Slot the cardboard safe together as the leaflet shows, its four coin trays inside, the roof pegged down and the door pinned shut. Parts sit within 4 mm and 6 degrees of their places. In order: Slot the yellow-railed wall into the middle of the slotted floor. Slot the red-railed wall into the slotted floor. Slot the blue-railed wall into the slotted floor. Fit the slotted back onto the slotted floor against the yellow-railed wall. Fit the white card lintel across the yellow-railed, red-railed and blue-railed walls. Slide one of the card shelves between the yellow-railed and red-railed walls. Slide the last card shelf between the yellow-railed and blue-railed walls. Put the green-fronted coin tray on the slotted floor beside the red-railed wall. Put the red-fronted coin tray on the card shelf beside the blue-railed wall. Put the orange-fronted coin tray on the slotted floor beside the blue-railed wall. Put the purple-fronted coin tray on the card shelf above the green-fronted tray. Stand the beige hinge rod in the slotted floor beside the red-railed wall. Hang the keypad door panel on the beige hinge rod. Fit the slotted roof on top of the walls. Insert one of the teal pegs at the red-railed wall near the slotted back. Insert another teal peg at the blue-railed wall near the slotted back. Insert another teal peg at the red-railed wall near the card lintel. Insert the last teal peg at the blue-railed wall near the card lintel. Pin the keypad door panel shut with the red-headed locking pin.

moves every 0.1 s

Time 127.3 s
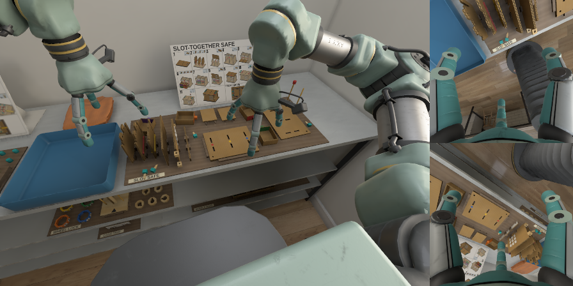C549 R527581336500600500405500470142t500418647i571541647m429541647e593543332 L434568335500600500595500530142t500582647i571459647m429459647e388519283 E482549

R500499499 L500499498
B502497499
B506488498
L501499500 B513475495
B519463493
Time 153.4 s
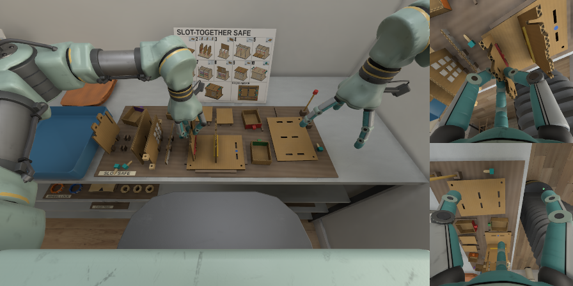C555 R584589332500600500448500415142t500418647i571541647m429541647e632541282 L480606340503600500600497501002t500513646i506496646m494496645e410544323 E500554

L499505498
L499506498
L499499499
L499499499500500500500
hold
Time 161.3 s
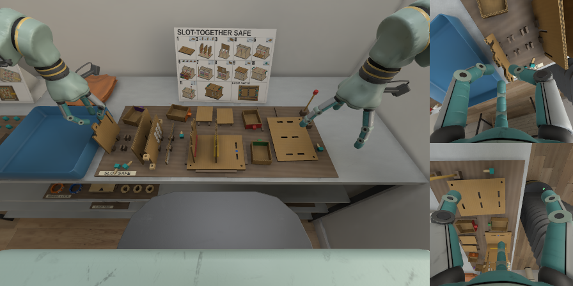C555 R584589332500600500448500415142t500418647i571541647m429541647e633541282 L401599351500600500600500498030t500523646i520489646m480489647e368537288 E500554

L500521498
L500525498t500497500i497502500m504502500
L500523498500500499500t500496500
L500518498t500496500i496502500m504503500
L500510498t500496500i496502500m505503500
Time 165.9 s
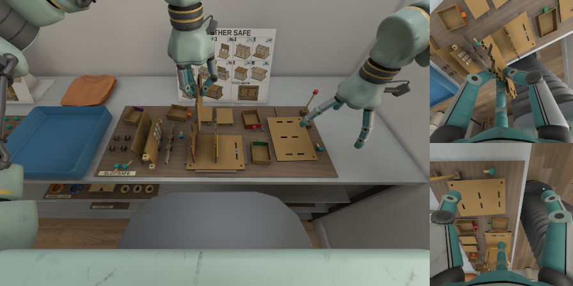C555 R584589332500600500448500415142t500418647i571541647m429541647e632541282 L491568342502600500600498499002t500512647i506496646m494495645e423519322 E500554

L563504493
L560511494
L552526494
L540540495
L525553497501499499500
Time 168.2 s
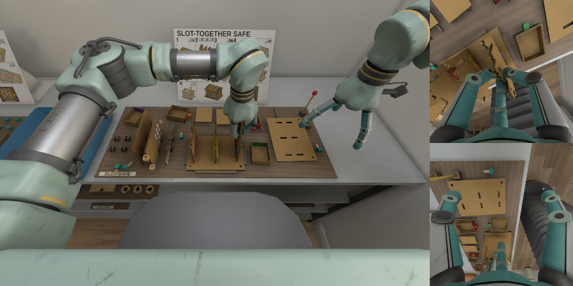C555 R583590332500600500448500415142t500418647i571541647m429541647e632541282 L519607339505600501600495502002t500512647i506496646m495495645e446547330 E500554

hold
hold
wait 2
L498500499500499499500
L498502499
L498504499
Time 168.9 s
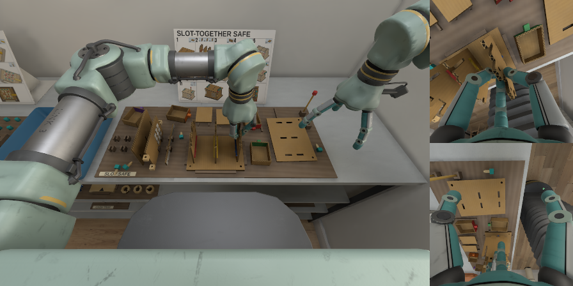C555 R583590332500600500448500415142t500418647i571541647m429541647e632541282 L519607339507600501600493504002t500512647i506496646m495495645e445548330 E500554

L499505499
L499505499
L500505499
L499505498
L499505498
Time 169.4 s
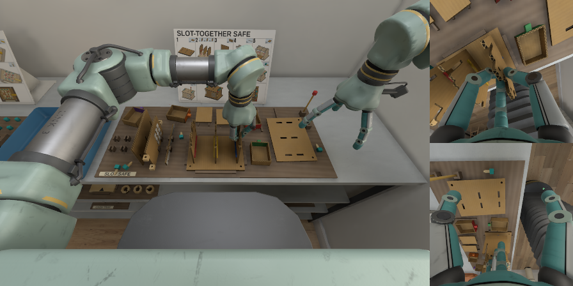C555 R583590332500600500448500415142t500418647i571541647m429541647e632541282 L519610339507600501600493504002t500512647i506496646m495495645e445550330 E500554

hold
hold
L499499499
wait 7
Li490510492m512509491
Lt500493497i496505497m505504496
Lt500501500i501500500m499500500
Lt500502500i502499500m497499500
L499499499t500503500i503499500m497499500
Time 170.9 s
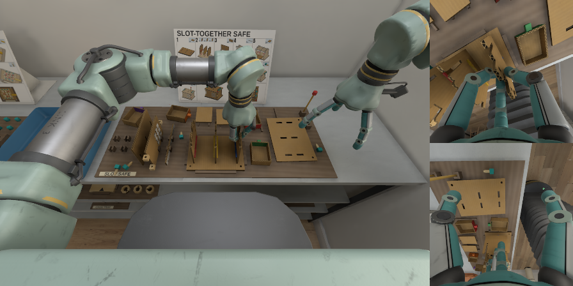C555 R583590332500600500448500415142t500418647i571541647m429541647e632541282 L519610339507600501600493504006t500514647i508495647m493494645e445550330 E500554

Lt500503500i504499500m496498500
Lt500508500i511495500m490496501
Lt500506500i509495500m491496501
Lt500503500m493497501
hold
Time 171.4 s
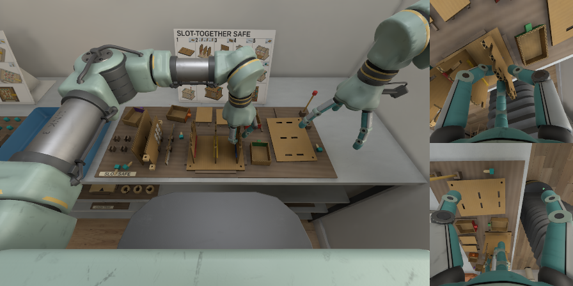C555 R583590332500600500448500415142t500418647i571541647m429541647e632541282 L519610339507600501600493504025t500522647i517490646m483490646e445550330 E500554

hold
L499493499
L499484499
L499468499
L499454499m499500500
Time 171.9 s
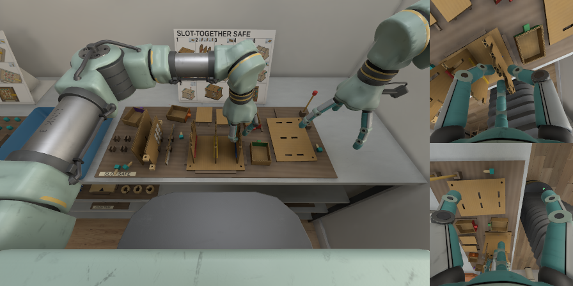C555 R583590332500600500448500415142t500418647i571541647m429541647e632541282 L519606339507600501600493504026t500521647i518490647m482489646e445547330 E500554

L491446500t500502499i502499500m498499500
L479447503
L462458507500500501500i501499500
L447473510499501501500
L438486513
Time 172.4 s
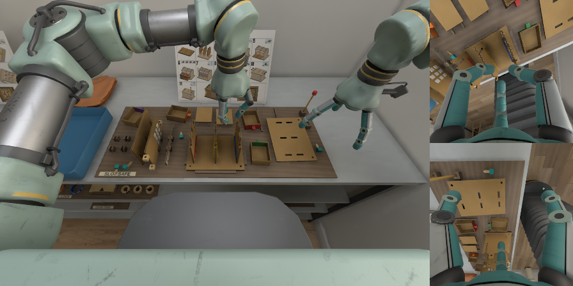C555 R583590332500600500448500415142t500418647i571541647m429541647e632541282 L509587342506600501600494504030t500523646i520489647m480488646e435533328 E500554

L434495514499502502500e447498490
L433498514
L434499513500502502500
L434499513500501502500
L434499513500501502500
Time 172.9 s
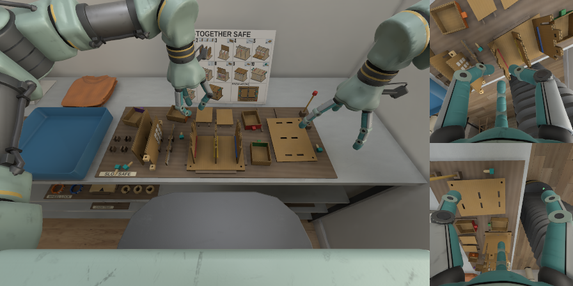C555 R584590332500600500448500415142t500418647i571541647m429541647e632541281 L481586348504600500600496501030t500523646i520489647m480488647e413532322 E500554

L433499514500501502500
L433499514500502502500
L433499514
L434500513500501502500
L436506513500501502500
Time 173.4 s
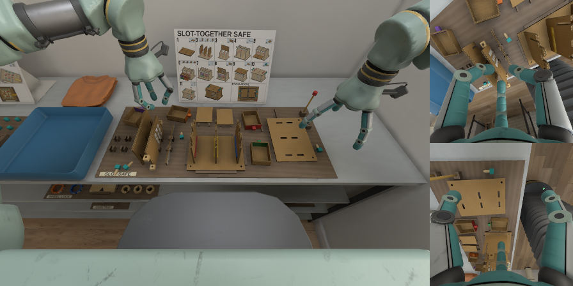C555 R584590332500600500448500415142t500418647i571541647m429541647e633541281 L452586355502600500600498500030t500523646i520489647m480488646e395530313 E500554

L439514513500501502500
L451528510
L468541506500501501500
L485544502
L495537500
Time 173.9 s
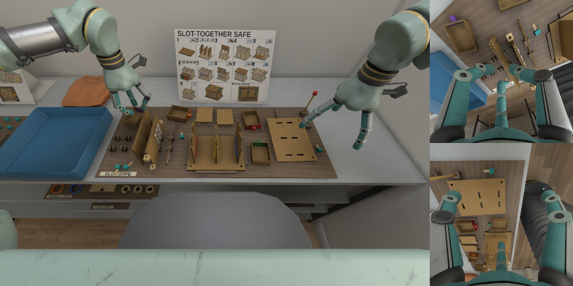C555 R584590332500600500448500415142t500418647i571541647m429541647e633541282 L434599360500600500600500498030t500523646i520488647m480488646e386537308 E500554

L499524499
hold
hold
L500499498
hold
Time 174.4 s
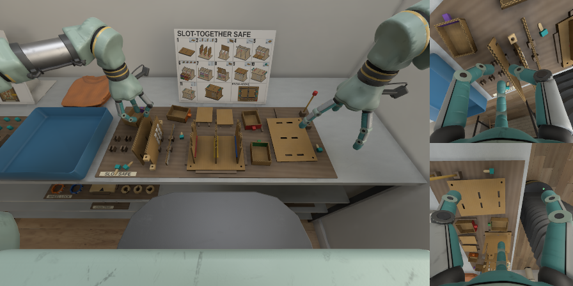C555 R584590332500600500448500415142t500418647i571541647m429541647e633541282 L434605360500600500600500498030t500523646i520488647m480488647e385540308 E500554

hold
L500499499
hold
L501500499
hold
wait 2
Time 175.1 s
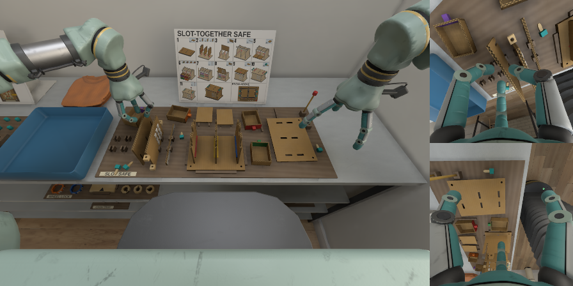C555 R584590332500600500448500415142t500418647i571541647m429541647e633541282 L434605360500600500600500498030t500523646i520488647m480488647e386541308 E500554

L500506498
L500514498500500501500t500497500i497502500m503502500
L500520498t500496500i496503500m504502500
L500519499t500496500i496503500m504502500
L500512499t500496500i496502500m504503500
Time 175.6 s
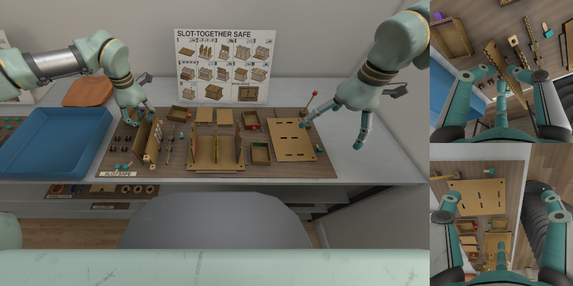C555 R584590332500600500448500415142t500418647i571541647m429541647e633541281 L434612359499600500600501498022t500519646i516491647m484490647e386544309 E500554

Lt500496500i495502500m504503500
Lt500496500i495502500m504503500
Lt500496500i495503500m505502500
Lt500496501i495503500m505502500
Lt500496501i495503500m505503500
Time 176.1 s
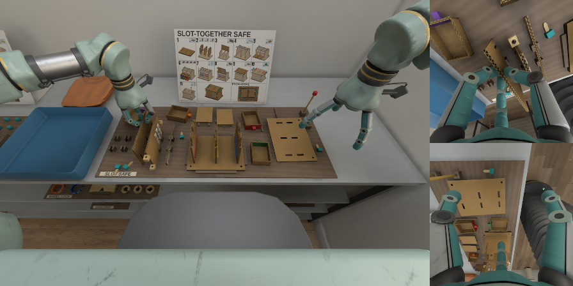C555 R584590332500600500448500415142t500418647i571541647m429541647e633541282 L434613359499600500600501498009t500514647i510494647m490494647e386545309 E500554

Lt500501500i499501500m505503500
Lm505504499
Lt500496498i497502498m502502498
L500498499t500490497i491506495m507505495
L500491499t500486494i485509491m513508491
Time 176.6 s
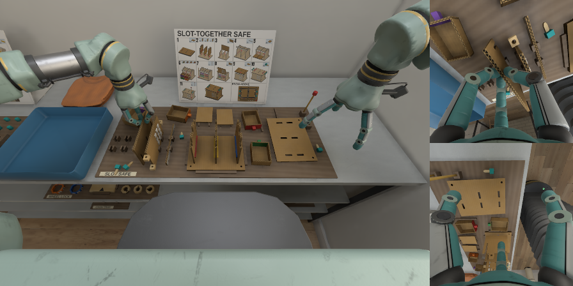C555 R584590332500600500448500415142t500418647i571541647m429541647e633541281 L434613359499600500600501498004t500513647i507495646m493495647e386544309 E500554

L500482499t500485493i483511489m516511489
L500476499m516511489
L499476498i486510490
L499483498
hold
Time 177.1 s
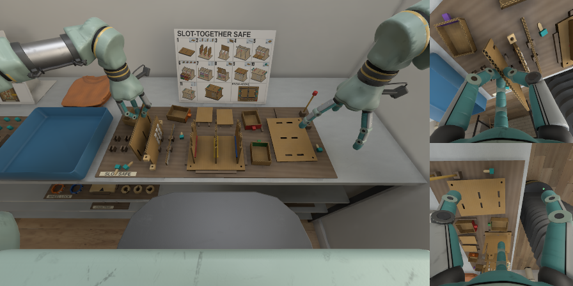C555 R584590332500600500448500415142t500418647i571541647m429541647e633541282 L434605359499600500600501498002t500512647i506495646m494495646e386540308 E500554

hold
hold
L500489499
L500477499
L500461499
L500450499e505478500
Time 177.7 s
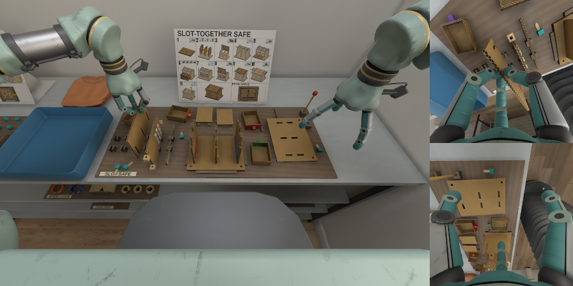C555 R584590332500600500448500415142t500418647i571541647m429541647e633541281 L434598359499600500600501498002t500512647i506495646m494495646e386536308 E500554

L500441499e507471499
L502438499500501500500
L511441498500506500500
L524449497499514500500
L541466495499524500500
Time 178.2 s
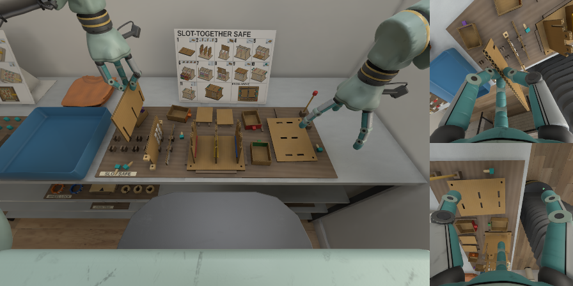C555 R584590332500600500448500415142t500418647i571541647m429541647e633541282 L437574359499600500600501492002t500512647i506495646m494495646e390522307 E500554

L554482495499532500500t499485492m515510489
L562494494499536499500
L565498494498538499500
L565500494498538499500
L564499494498539499500
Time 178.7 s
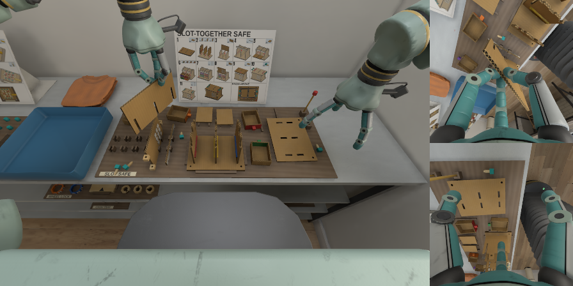C555 R584590332500600500448500415142t500418647i571541647m429541647e632541281 L463570357499600498582499443002t500512647i506495646m494495646e407517316 E500554

L564499494499539499500
L564499493499538499500
L564499493499538499500
L564499494499538499500
L563500494499538499500
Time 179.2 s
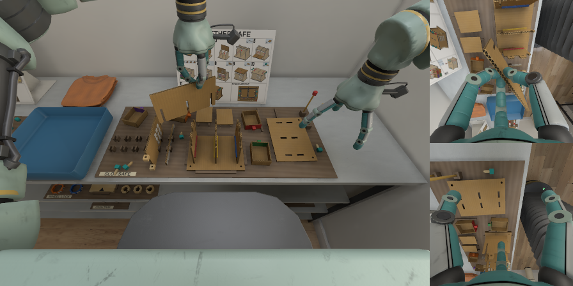C555 R584590332500600500448500415142t500418647i571541647m429541647e632541281 L491570355498600496538497408002t500512647i506495646m494495646e430514322 E500554

L561503494499537499500
L549515495499530499500
L534527496499522499500e532522508
L517531497
L506527498500505499500t499485492i486510491m514511490
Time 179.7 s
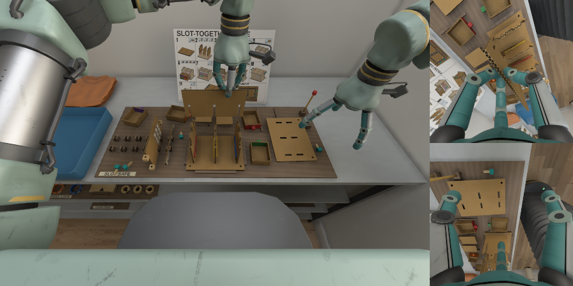C555 R583590332500600500448500415142t500418647i571541647m429541647e632541282 L510577353497600495498495400002t500512647i506495646m494495646e448519325 E500554

L500516499
hold
L499501498
hold
hold
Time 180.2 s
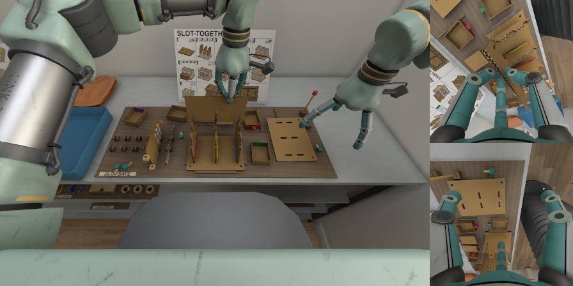C555 R583590332500600500448500415142t500418647i571541647m429541647e632541282 L511582353498600496497495400002t500512647i506495646m494495646e448522326 E500554

hold
Lt499485492
L497499499t499485492
Lt499484492
L497498498t499484492
Lt499485492
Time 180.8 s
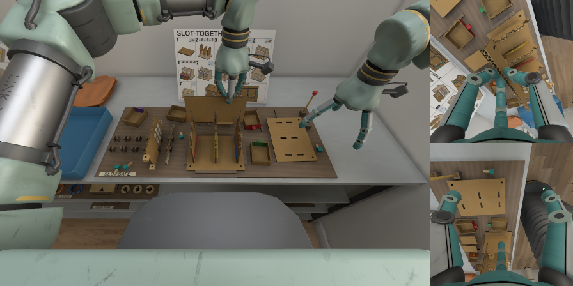C555 R583590332500600500448500415142t500418647i571541647m429541647e632541282 L511582353498600496497495400002t500512647i506495646m494495646e447522326 E500554

Lt499485491
Lt499485491
Lt499485491m514510490
L499500499t499485492i487510491
L499503498501500499500t499485492
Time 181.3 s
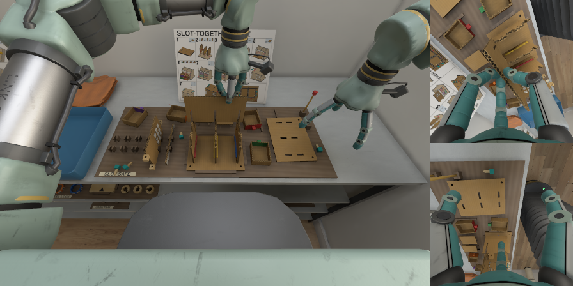C555 R583590332500600500448500415142t500418647i571541647m429541647e632541282 L510582353498600496497495400002t500512646i506495646m494495646e447522326 E500554

L499505498t499485492
L499507498501501499500t499485492m514511490
L499508499t498485492
L499510499t498485492
L499512499t498484492
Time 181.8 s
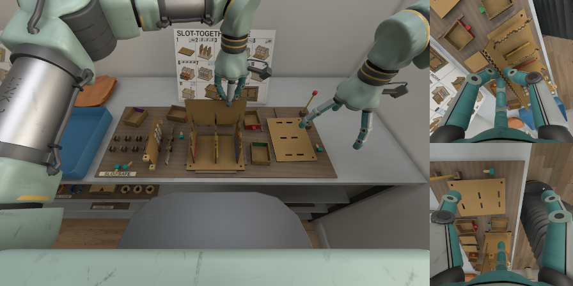C555 R583590332500600500448500415142t500418647i571541647m429541647e632541282 L511585353499600496496496400002t500512646i506495646m494495646e446524326 E500554

L499514499t498484492
L499515498t498484492
L499516498t498484491m514510490
L499517498t498484491
L499518499t498484491
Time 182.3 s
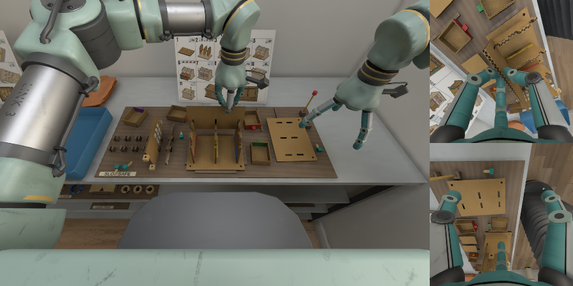C555 R583590332500600500448500415142t500418647i571541647m429541647e632541282 L511592353499600496496496400002t500512647i506495646m494495646e446528328 E500554

L498518499t498484491
L498518499t498484491
L498517499t498484491
L499517499t498484491
L499517499t498484491i488510491
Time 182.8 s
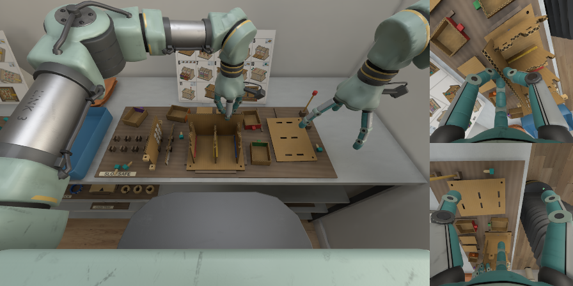C555 R583590332500600500448500415142t500418647i571541647m429541647e632541282 L510600353499600496496496400002t500512647i506495646m494495646e446533329 E500554

L499517499t498484491
L499516498t498484491
L499516498t498484491
L499514499t498485491
L499511499t498485491
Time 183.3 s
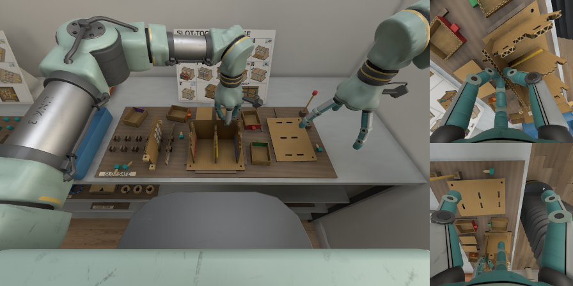C555 R583590332500600500448500415142t500418647i571541647m429541647e632541282 L511608353499600496496496400002t500511647i506495646m494495646e446538329 E500554

L499507499t498485491
Lt498484491
Lt498485491
Lt498485492m513510491
Lt498485492
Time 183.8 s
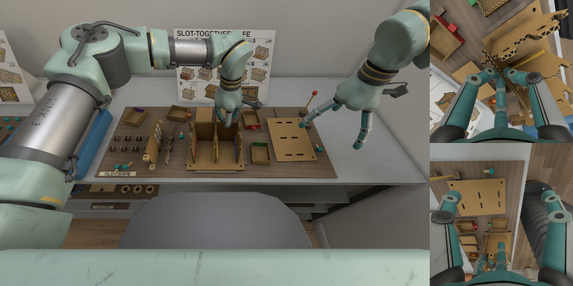C555 R583590332500600500448500415142t500418647i571541647m429541647e632541282 L511610353499600497496497400002t500512646i506495646m494495646e446540329 E500554

Lt498485492
Lt498485492
Lt499492496i494505496m507505495
Lt500499500i499500500m501500500
Lt500501500i501499500m499499500
Lt500503500i502499500m498499500
Lt500504499i503499499m497499499
Lt500508500i509496500m491496500
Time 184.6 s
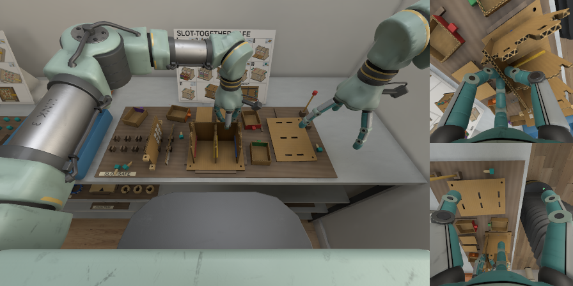C555 R583590332500600500448500415142t500418647i571541647m429541647e632541282 L511610353499600496496496400010t500516646i508493646m491493646e446540329 E500554

Lt500507500i509496500
Lt500502500
Li504499500m497499500
Lt500499500m498500500
L499493499
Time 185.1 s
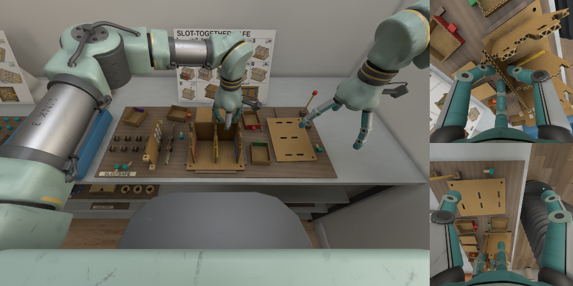C555 R583590332500600500448500415142t500418647i571541647m429541647e632541282 L511610353499600497496496400024t500520647i517490646m483490647e446540329 E500554

L499484499
L497471499500498499500e497486498
L492458499500494500500e494479497
L479457502500484500500t500498499i499501499m502501499
L461465506501469500500t500494498i494504497m507504497
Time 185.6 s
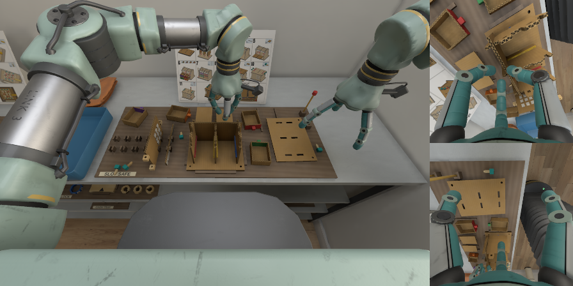C555 R583590332500600500448500415142t500418647i571541647m429541647e632541282 L507597354499600497507497400022t500519646i517490646m484491646e443533329 E500554

L445480508501457500500t500498499i499501499m502501499
L436490510501449501500t500495498i494504498m507504497
L434495510501447501500t500502501i502499502m498499501
L434498510501446501500t500499500i499501500m502501500
L435500510501447501500t500494498i493504497m507504497
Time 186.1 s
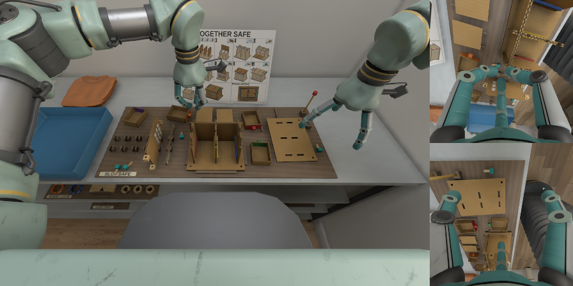C555 R584590332500600500448500415142t500418647i571541647m429541647e632541281 L481593359501600499573499432014t500516645i513492645m488493645e421531325 E500554

L435503510501447501500t500502501i502499501m497498501
L438512510501450501500m495497502e460518487
L444525508501455501500
L457541506501465501500
L472552504501478501500i501499501
